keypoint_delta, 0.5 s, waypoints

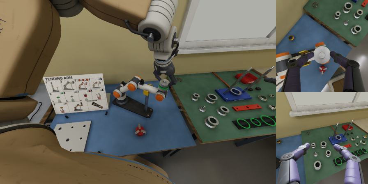R 519 216 248, 21 51 83, 97 0 -25, 66, tips 0 -42 146, 0 41 147. L 136 308 360, 28 92 29, 72 0 -69, 43, tips 0 30 146, 0 -30 146. Base. Head 24 47. Camera 663, 0 73 68, 100 0 0

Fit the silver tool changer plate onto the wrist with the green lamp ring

R500500500496500502504500499t500499500i500500500 L500503500490500510511500490t500475492i500536486 B500500500
